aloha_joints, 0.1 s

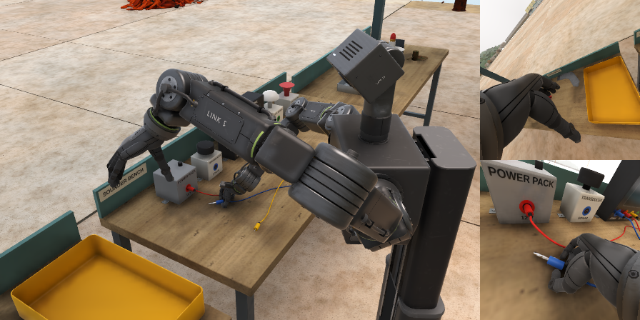R joints 49 70 -94 99 13 -59 152, 471 -440 0, 40 12 -91, 28 -96 0, 14, tips 14 21 91, 14 58 92, 5 36 62, -8 34 56, -18 33 50. L joints -29 138 56 93 108 -73 43, 528 211 535, 0 0 -100, -100 0 0, 81, tips 13 10 103, 18 -89 104, 3 -90 105, -11 -90 102, -24 -88 86. Torso joints 795. Base. Camera 292 892 973, 7 -86 -50, -100 -6 -3
[-0.502, 2.415, 0.976, 1.624, 1.880, -1.266, 0.756, 1.00, 0.013, 0.010, 0.103, 0.018, -0.089, 0.104, 0.003, -0.090, 0.105, -0.011, -0.090, 0.102, -0.024, -0.088, 0.086, 0.862, 1.214, -1.642, 1.727, 0.220, -1.034, 2.651, 0.17, 0.014, 0.021, 0.091, 0.014, 0.058, 0.092, 0.005, 0.036, 0.062, -0.008, 0.034, 0.056, -0.018, 0.033, 0.050, 0.795, 0.000, 0.000, 0.000]

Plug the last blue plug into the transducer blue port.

[-0.501, 2.414, 0.976, 1.625, 1.880, -1.266, 0.756, 1.00, 0.013, 0.010, 0.103, 0.018, -0.089, 0.104, 0.003, -0.090, 0.105, -0.011, -0.090, 0.102, -0.024, -0.088, 0.086, 0.863, 1.217, -1.641, 1.731, 0.222, -1.037, 2.650, 0.11, 0.015, 0.026, 0.091, 0.015, 0.053, 0.092, 0.005, 0.036, 0.062, -0.008, 0.033, 0.055, -0.018, 0.033, 0.049, 0.795, 0.000, 0.000, 0.000]
